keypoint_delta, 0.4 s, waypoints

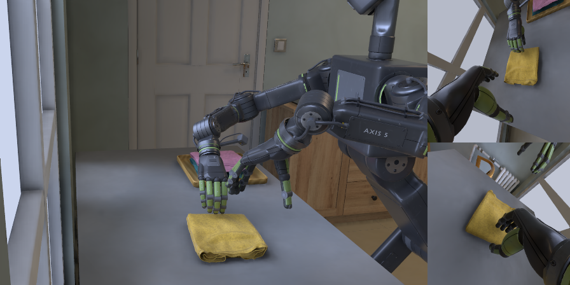R 34 501 1167, 3 99 -15, 17 -15 -97, 43, tips 15 18 124, 21 75 126, 4 76 126, -13 76 122, -28 78 109. L 117 357 896, 0 100 1, 77 1 -64, 96, tips 15 12 123, 21 -106 124, 4 -106 125, -13 -106 121, -28 -104 102. Base. Camera 1331, 1 27 96, 100 -4 0

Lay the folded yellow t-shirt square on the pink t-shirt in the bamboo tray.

R500519498499500499503500500t500500500i500500500m500500500r500501500l500500500 L500500500497500503504500497t500500500i500500500m501499500r500500500l500501500
